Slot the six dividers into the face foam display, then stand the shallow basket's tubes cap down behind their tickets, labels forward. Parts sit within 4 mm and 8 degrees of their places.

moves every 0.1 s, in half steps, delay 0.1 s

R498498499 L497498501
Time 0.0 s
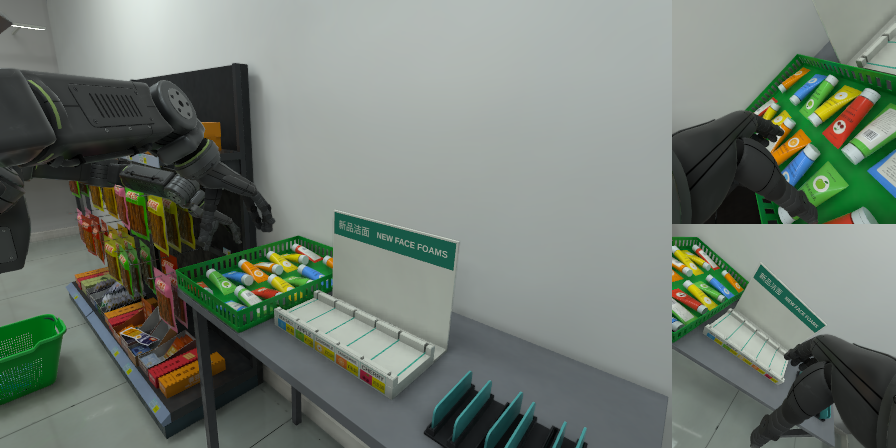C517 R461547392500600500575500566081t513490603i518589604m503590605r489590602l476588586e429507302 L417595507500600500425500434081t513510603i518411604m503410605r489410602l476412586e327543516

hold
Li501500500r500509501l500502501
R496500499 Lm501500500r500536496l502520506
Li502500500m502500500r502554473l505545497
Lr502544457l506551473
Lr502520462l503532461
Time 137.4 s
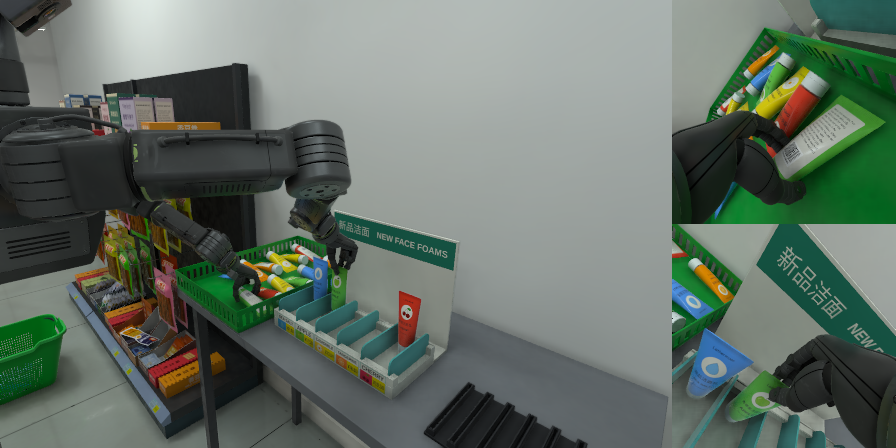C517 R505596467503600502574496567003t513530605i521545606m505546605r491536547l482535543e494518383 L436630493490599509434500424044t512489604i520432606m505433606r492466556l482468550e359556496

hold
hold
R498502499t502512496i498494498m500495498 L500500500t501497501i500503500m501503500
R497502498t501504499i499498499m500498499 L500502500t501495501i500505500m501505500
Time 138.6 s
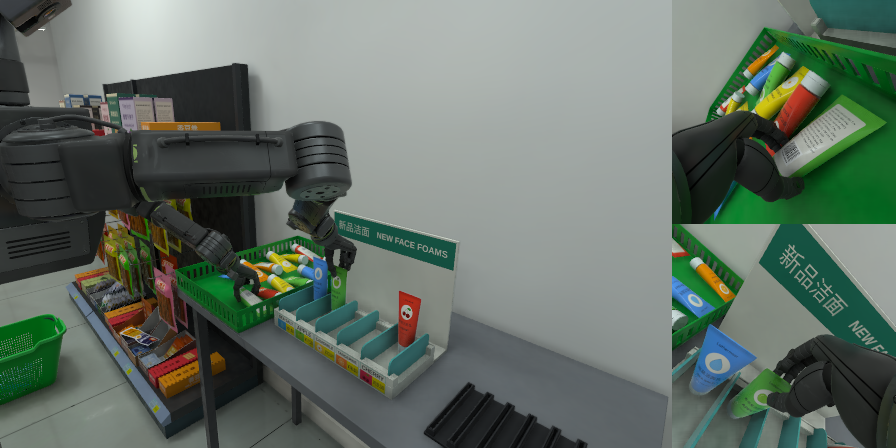C517 R504597466503600502574496567015t513525605i521552606m506552605r491535548l482534544e494519382 L436630494490599509434500424033t513484604i520438605m505439605r492466553l482467548e359557496

Rl500499505 Lr500500498
Rt500501500r501498503 Lr500500498l500500498
R495490497t500494500i500506500m500506500r500499503 L498490499
R492478494t500491500i500509500m500509500r500500502 L498474499m500510497r500500498l500500498
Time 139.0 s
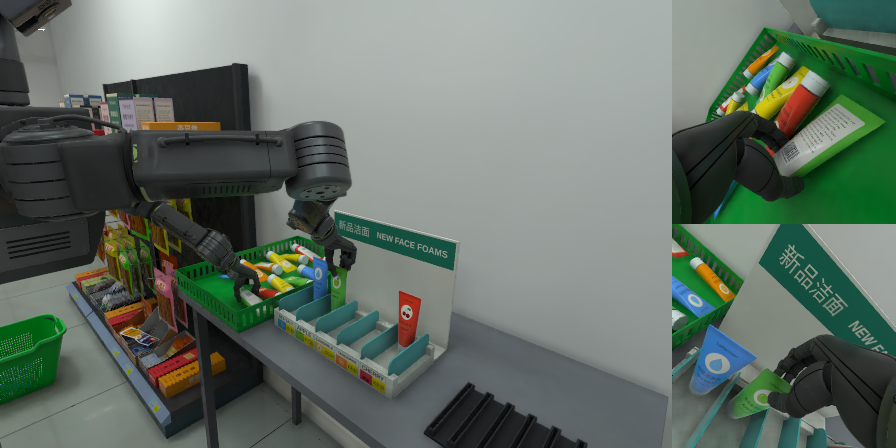C517 R504597466503600502574496567015t513526604i520553605m506553605r492533553l482532549e494519382 L436630494490599509434500424033t513484604i520438605m505439605r492467551l482467546e359557496

R487456491503496499500e502470490 L498448499
R478434490506492499500r500501501l501500501 L498422499
R466432493510486500500 L499402497498500499500r500499498l500499499e493452524
R454446500514476500500r500500501 L502392497494502498500e495436528
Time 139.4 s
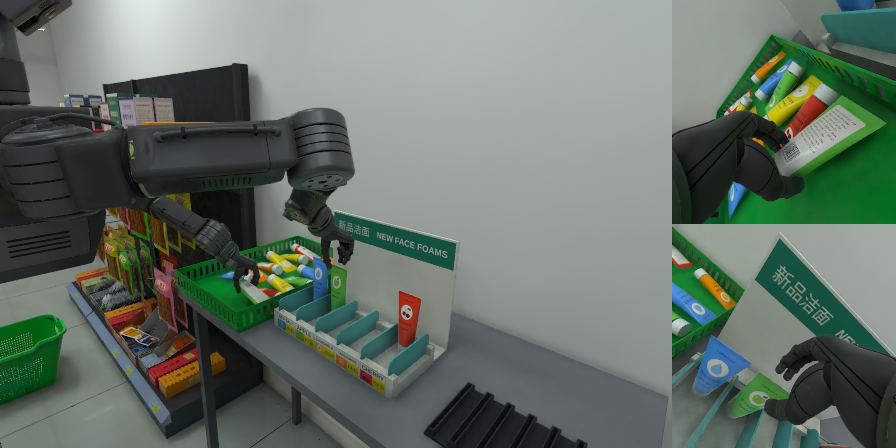C517 R501589465503600505572495569032t512517604i520561605m506561605r492534555l482532550e495514380 L436621494490599509434500424033t513484604i520438605m505439605r492467550l482467544e358553498

R445464506519466501500 L507402497485506494500e489430529
R442474511523462502500 L510428500472512491500e478440524
R439480511525460503500 L514456500465516488500e470466516
R439480511525460503500 L517476500461516485500e465488508
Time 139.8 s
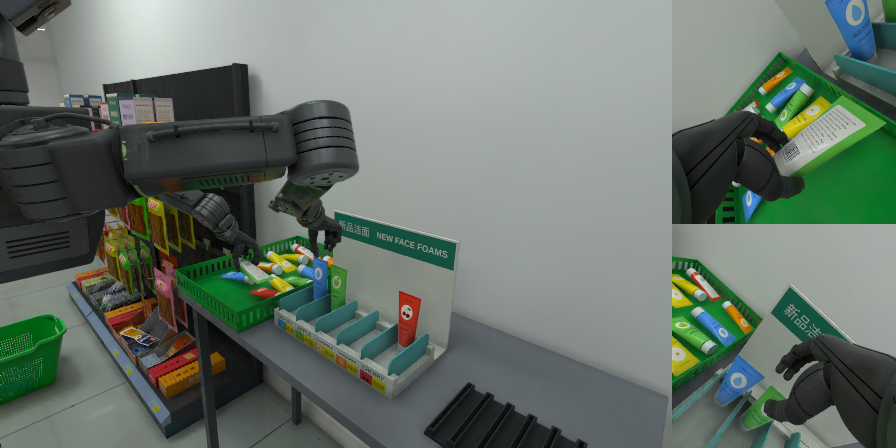C517 R492583467501599516558486580032t512517604i520562605m506562605r492534555l482532550e496512374 L438606493494600499431495428033t513484604i520438605m505439605r492466548l482466544e355543502

R438482508525460503500 L517484500460516484500e469500503
R440482509523462502500 L517488500460518484500
R440482509525462503500 L517488500458518483500
R442482511525460503500 L517490500458518483500
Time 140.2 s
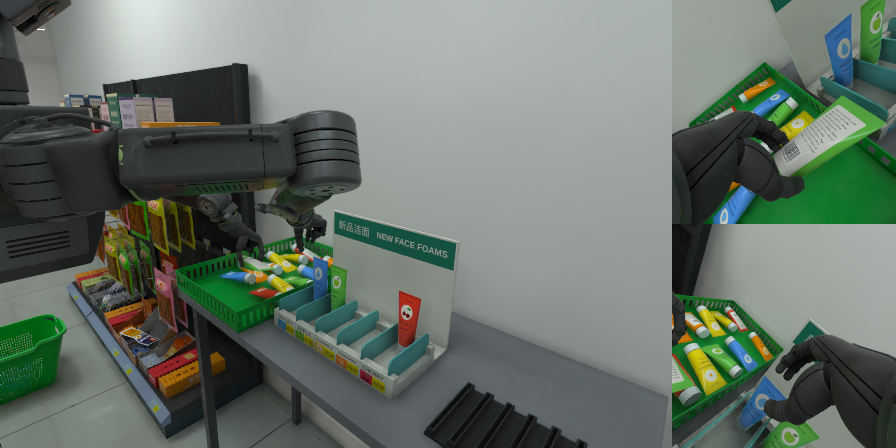C517 R480579470493595531535473590032t512517604i520562605m506562605r492534555l482532550e497516368 L442603492502596472422484440033t513484604i520438605m505439605r492466548l482466544e349541504

R442484511525460503500 L517490500460516484500
R440484512525460503500 L517490500460516484500
R440482512525462503500 L520490499460516484500
R440482512526462501500 L520490499458518483500
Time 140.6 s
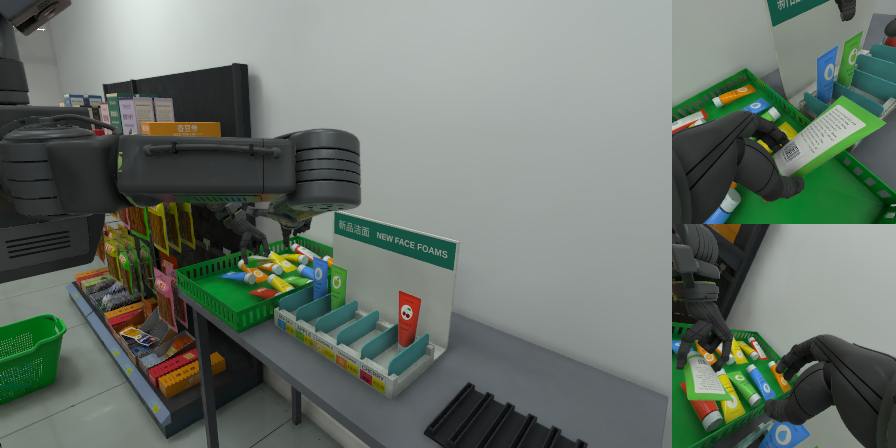C517 R470576472483589542514460591032t512517604i520562605m506562605r492534555l482532550e498521366 L445601492506586449415478453033t513484604i520438605m505439605r492466548l482466544e348542503

R444484510523464502500 L520490499458518483500
R453486509519468501500 L518490498458516483500
R467490506513476502500 L519492496460516484500
L518492495460518484500
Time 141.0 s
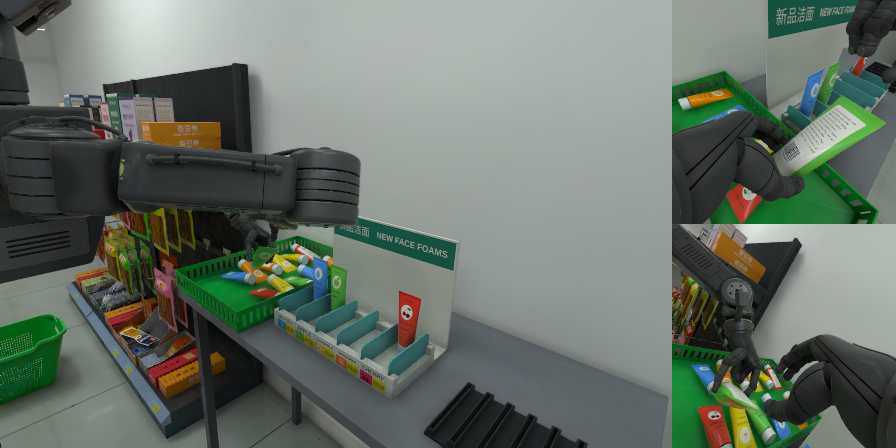C517 R462574474475584548498450587032t512517604i520562605m506562605r492534555l482532550e498525366 L448600491507572431409476466033t513484604i520438605m505439605r492466548l482466544e351547502

R491496499 L518494495461516485500
R497498498 L516494494468514487500
L511494495475510490500
hold
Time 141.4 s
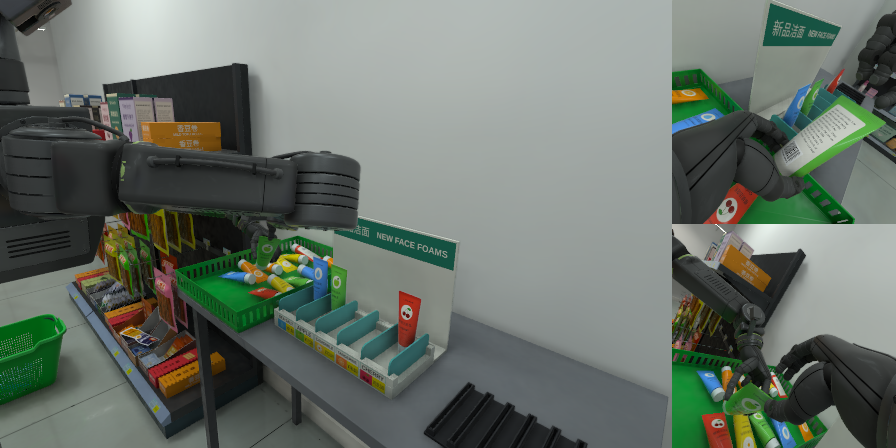C517 R460573474473583548495448586032t512517604i520562605m506562605r492534555l482532550e497527366 L452598490505555417405478479033t513484604i520438605m505439605r492466548l482466544e357554498

hold
hold
hold
R494512505503502499500t500505500i500496500m500495500
